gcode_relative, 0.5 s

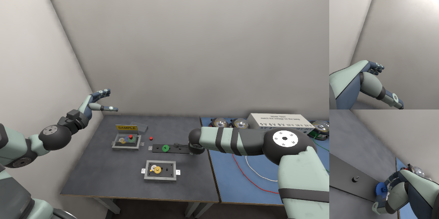R 534 -17 13, 0 0 -100, 99 -11 0, 18, tips 13 16 91, 14 58 91, 5 37 59, -8 34 53. L 445 332 336, 75 -62 -22, -66 -70 -26, 81, tips 13 10 103, 18 -89 104, 3 -89 105, -11 -90 102. Base. Camera 134 26 627, 72 21 -66, 28 -96 0

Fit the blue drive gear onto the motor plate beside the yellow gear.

T1 G91 G1 X-2.5 Y1.7 Z14.8 A-0.1 B0.1 C0.5 S3.1
T1 M100 (thumb) 0.0 1.5 -0.5
T1 M100 (middle) 0.0 0.1 -2.6
T1 M100 (ring) 0.0 1.1 -3.5
